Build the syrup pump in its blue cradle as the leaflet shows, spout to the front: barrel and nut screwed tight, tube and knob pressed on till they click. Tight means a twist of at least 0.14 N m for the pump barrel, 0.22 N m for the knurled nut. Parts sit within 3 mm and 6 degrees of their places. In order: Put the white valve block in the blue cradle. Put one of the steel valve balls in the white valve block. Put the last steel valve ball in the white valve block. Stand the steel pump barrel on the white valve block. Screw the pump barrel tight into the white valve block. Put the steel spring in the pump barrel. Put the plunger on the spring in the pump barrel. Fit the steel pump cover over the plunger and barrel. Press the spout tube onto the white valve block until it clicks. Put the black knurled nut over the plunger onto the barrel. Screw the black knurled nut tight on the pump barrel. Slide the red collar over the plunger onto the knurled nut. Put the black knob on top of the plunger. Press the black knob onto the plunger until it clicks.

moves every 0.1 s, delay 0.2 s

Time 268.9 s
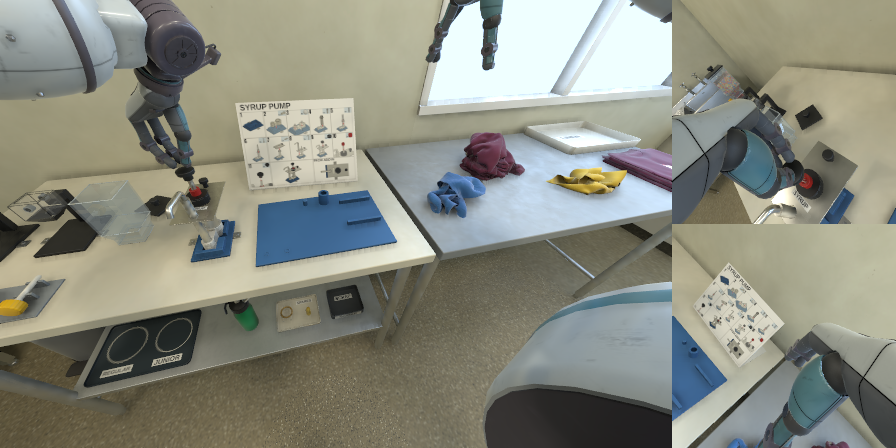C543 R569517407501600500447501585119t521486652i530630654m506630655e649515310 L408559371501600500598499478005t522455652i533429654m509430654e381495264

L500503500
L500505500
L500508500e500500500
L500510500
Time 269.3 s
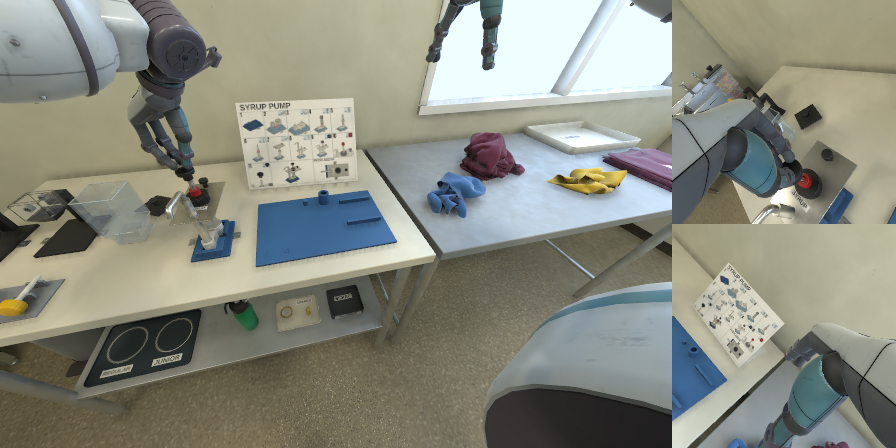C543 R569517407501600500447501585119t521486652i530630654m506630655e649515310 L408561371500600500598499478008t521456653i533428654m509428655e381496264

L501513500
L500516500m501497502
L500518501m501496503
L500521501t500499500m501495504
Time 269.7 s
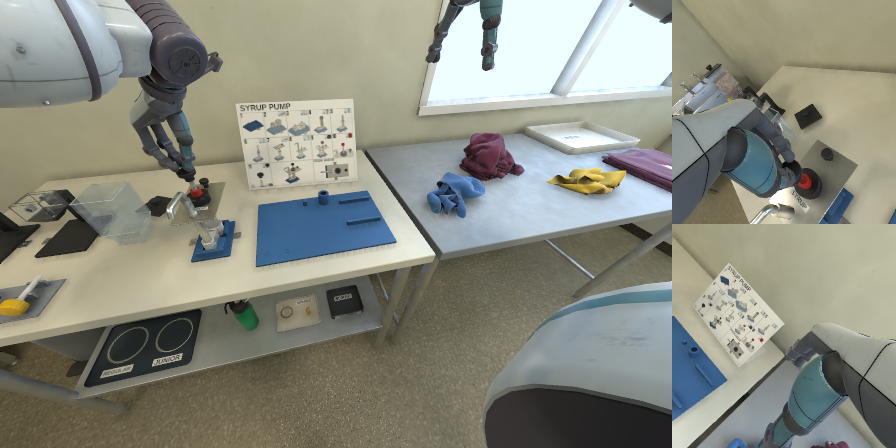C543 R569517407501600500447501585119t521486652i530630654m506630655e649515310 L408562372500600500598500478007t521457653i533428654m509430652e381496265

L500524501
L500525501t500499500m500494505
Lm500493505
Lm500493506
